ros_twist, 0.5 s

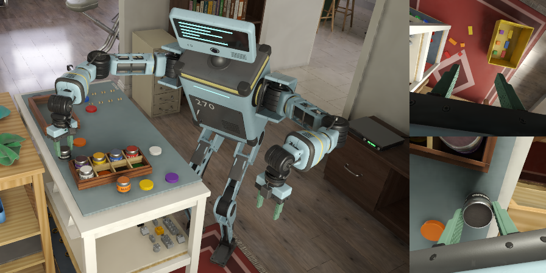R 623 -403 54, 0 -1 -100, 99 -11 0, 49. L 549 435 117, 0 0 -100, 32 95 -1, 62. Base. Camera 1647 701 1072, -76 -37 -53, -48 87 9

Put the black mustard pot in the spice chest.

right_twist: {linear: {x: -0.004, y: 0.021, z: 0.075}, angular: {x: 0.00, y: 0.00, z: 0.00}}
right_gripper: {position: 0.045}
left_twist: {linear: {x: 0.000, y: 0.000, z: 0.000}, angular: {x: 0.00, y: 0.00, z: 0.00}}
left_gripper: {position: 0.062}
cmd_vel: {linear: {x: 0.000, y: 0.000}, angular: {z: 0.000}}
